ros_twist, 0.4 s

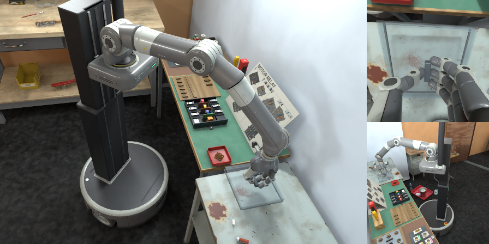R 776 -47 76, 1 0 -100, 75 66 1, 7, tips 0 -17 174, 30 13 177, 0 14 177, -30 12 178. Base. Camera 702 -803 1081, -26 65 -72, 89 45 9

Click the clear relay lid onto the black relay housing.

twist: {linear: {x: -0.118, y: 0.105, z: 0.122}, angular: {x: 0.00, y: 0.00, z: 0.00}}
gripper: {position: 0.000}
thumb: {thumb_x: 0.000, thumb_y: 0.011, thumb_z: -0.008}
index: {index_x: 0.000, index_y: -0.006, index_z: -0.003}
middle: {middle_x: 0.000, middle_y: -0.008, middle_z: -0.004}
ring: {ring_x: 0.000, ring_y: -0.008, ring_z: -0.004}
cmd_vel: {linear: {x: 0.000, y: 0.000}, angular: {z: 0.000}}
